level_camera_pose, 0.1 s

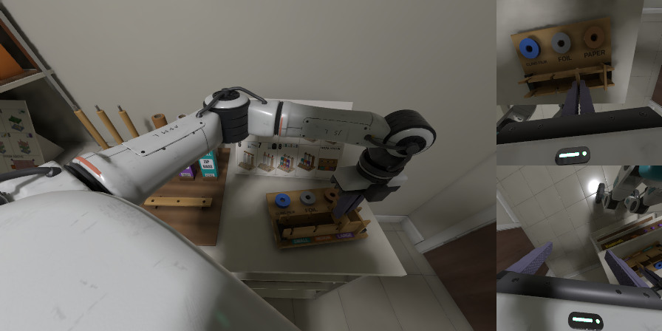R 474 214 -75, 0 100 0, -83 0 56, 128. L 254 414 231, 0 100 0, 99 0 11, 5. Base. Head 34 45. Camera 525, 0 71 71, 100 0 0
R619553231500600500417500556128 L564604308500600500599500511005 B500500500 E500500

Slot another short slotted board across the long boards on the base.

L564608308500600500599500511000
